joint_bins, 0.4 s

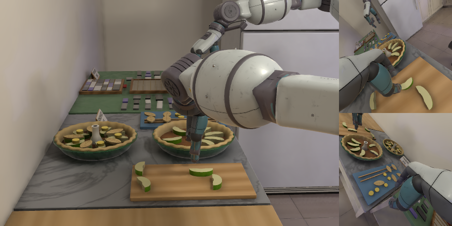R joints 60 108 -29 113 117 -46 -22, 594 -528 145, 0 0 -100, 87 49 0, 27, tips 21 25 153, 22 91 155, 9 55 93. L joints 130 41 -96 101 119 -59 -48, 692 28 73, 0 0 -100, 16 99 0, 17, tips 21 -32 153, 23 -84 155, 9 -54 93. Torso joints 291. Camera 825 1078 513, -6 -95 -30, -100 6 0

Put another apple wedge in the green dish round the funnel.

128 128 128 128 128 128 128 58 128 128 128 128 128 128 128 128 128 125 132 128 129 127 128 127 36 128 128 128 128 128 128 128 128 128 128
